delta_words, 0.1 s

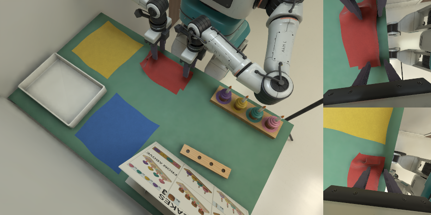R -11 772 581, 0 100 0, 56 0 83, 50. L 127 774 487, 0 100 -1, 56 1 83, 50. Base. Camera 1590, 0 93 37, 100 0 0

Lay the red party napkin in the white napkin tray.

R left 1 up 8 near 1 tipaway 0 L left 1 up 10 near 1 tipaway 0 B500500500
